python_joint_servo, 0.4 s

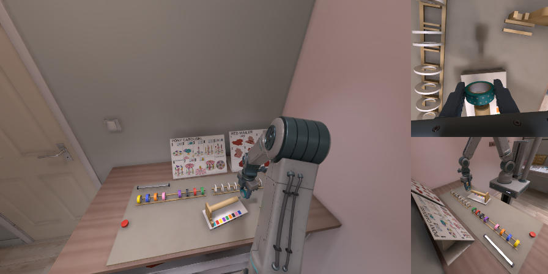R joints 33 24 12 119 -8 38 -118, 457 -164 107, 0 0 -100, -98 -21 0, 43. Torso joints 542. Base. Camera 12 133 739, 85 -16 -50, -18 -98 0
arm.servo_j([0.572, 0.418, 0.215, 2.079, -0.140, 0.655, -2.051])
arm.gripper.move(0.043)
torso.move(0.542)
base.move(0.000, 0.000, 0.000)

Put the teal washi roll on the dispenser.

arm.servo_j([0.515, 0.433, 0.210, 2.137, -0.157, 0.583, -1.980])
arm.gripper.move(0.040)
